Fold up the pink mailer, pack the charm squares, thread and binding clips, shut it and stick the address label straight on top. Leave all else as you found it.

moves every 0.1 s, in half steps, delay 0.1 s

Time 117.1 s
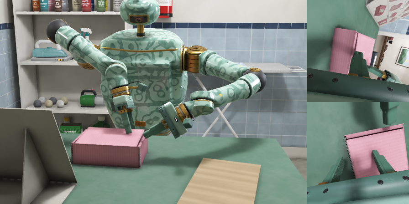C514 R480608573524593472486475404068e411521617 L493598550416553487446416507000e595560604

R501516503502500501500 L513474501501496477500e498444495
hold
hold
hold
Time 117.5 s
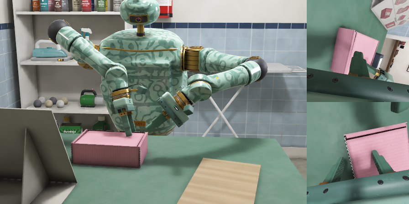C514 R480609572523593472485474404066e412520617 L495595550422561486438422506000e594553603

hold
R501508503
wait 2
R492474510501498498500 L494498498500502496500
R475444518497498497496 L491496496498504490500
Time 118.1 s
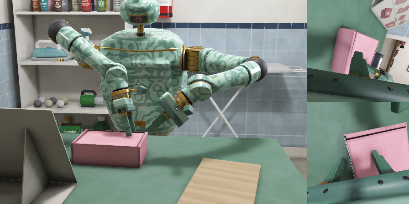C514 R480608573524593472486475404065e411519618 L495595550423562486437423506000e594553602

R445444529490496492500 L486492497498504488500
R420468543483492489497 L486494498498504488500
R406484545479490487500 L486496497498504488500
R405486541479490487497 L486496497498506488500
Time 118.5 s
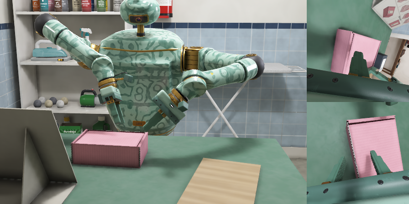C514 R464600580532587463488465407059e391515629 L492594549428568488431428509000e589550599

R403484529479492487500e368550584 L486494497498504488500
R400484517477492488497e370574596 L486494497498504488500
R396486511477492488500e381590609 L488496497499504487500
R398484512477492488497e403588620 L488496497501504487500
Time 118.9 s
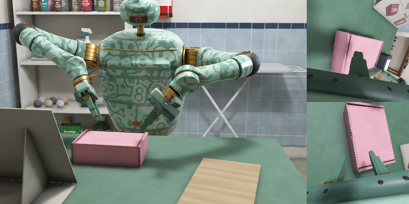C514 R443597584543577453490452413053e363528649 L489593548434574490425435512000e584546596

R398486516479492489500e424580627 L488496497500504489500
R400488522479492489496e442578634 L489494495498506488500
R402490533477494488500e462572640 L489494495498506488500
R404492549477494488497 L486494497498504488500
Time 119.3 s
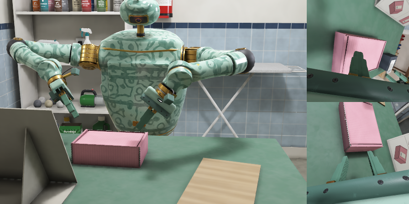C514 R422594589552565445490440420046e350545677 L486592547440579492421441515000e578544594

R409494575478492491500 L488494497498504488500
R417496596480492492500 L488496497498504488500
R437494589482494492500 L491496496499504491500
R455496572486494492497 L494496498499502493500
